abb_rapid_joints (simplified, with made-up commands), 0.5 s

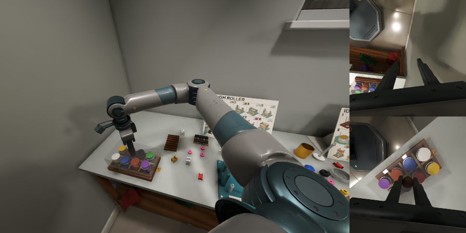R joints 91 29 -92 109 -90 88 -6, 558 -96 118, 0 0 -100, 100 -9 0, 31. L joints 72 82 -44 131 102 -99 20, 436 407 269, 23 -13 -96, 50 87 0, 58. Torso joints 667. Base. Head -36 36. Camera 126 -50 608, 65 -48 -59, -59 -81 0
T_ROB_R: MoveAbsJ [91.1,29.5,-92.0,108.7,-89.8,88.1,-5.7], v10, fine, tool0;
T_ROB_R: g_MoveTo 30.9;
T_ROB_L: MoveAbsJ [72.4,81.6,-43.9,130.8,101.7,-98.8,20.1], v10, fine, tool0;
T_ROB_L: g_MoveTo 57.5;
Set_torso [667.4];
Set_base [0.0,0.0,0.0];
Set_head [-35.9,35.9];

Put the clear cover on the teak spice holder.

T_ROB_R: MoveAbsJ [90.1,29.5,-92.5,108.6,-90.8,87.4,-5.9], v20, fine, tool0;
T_ROB_R: g_MoveTo 20.9;
T_ROB_L: MoveAbsJ [72.4,81.5,-43.9,130.7,101.6,-98.9,20.1], v10, fine, tool0;
Set_base [0.0,0.1,0.0];
Set_head [-35.8,35.9];
